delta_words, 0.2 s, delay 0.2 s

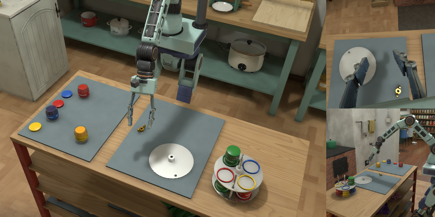R -63 1010 1007, -9 86 -50, -98 0 18, 67. Base. Camera 1999, 2 68 73, 100 -3 0

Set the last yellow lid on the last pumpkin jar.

R left 101 down 1 away 27 cw 7 B500500500
